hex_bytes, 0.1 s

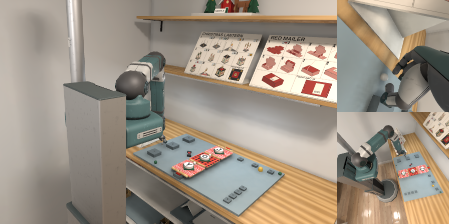R 8 672 1471, 49 86 15, -44 10 89, 14, tips 17 27 107, 18 67 108, 6 44 75. Base. Camera 1582, 2 30 95, 100 -5 0

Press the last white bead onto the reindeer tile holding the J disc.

82A7FD839800800800DB1800800800800800800800800800800800800
